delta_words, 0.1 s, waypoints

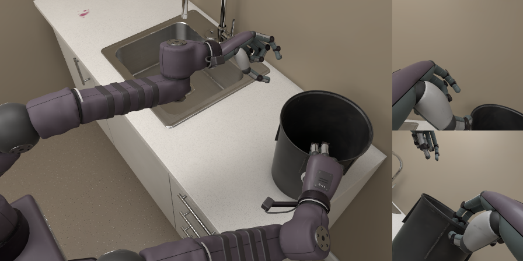R 291 748 468, 28 68 68, 27 -73 62, 5, tips 16 37 139, 24 58 140, 6 55 141, -9 34 61, -22 34 55. L 187 608 659, 80 59 -12, -46 46 -76, 30, tips 15 -9 140, 15 -75 140, 7 -35 80, -9 -33 70, -22 -32 63. Camera 1000, 0 80 60, 100 0 0

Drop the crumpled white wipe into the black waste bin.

R up 3 tipaway 0 open 8t500495500i500504500m500505500r499500500l500500500 L right 0 tipaway 0 open 1t500500500m500500500r500500500l500500500
